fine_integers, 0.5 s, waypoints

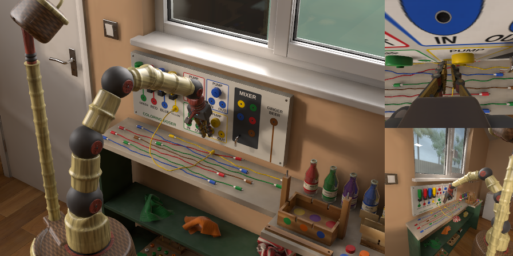R 686 192 115, 37 15 -91, 38 -92 0, 11. Base. Camera -512 -1530 1346, 47 73 -50, 84 -54 0
68584,19248,11514,-29394,-5857,-6222,1114,0,0,0

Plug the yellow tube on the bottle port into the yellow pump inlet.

66294,17850,9861,-29959,-5387,-4721,2015,-2,-3,-1
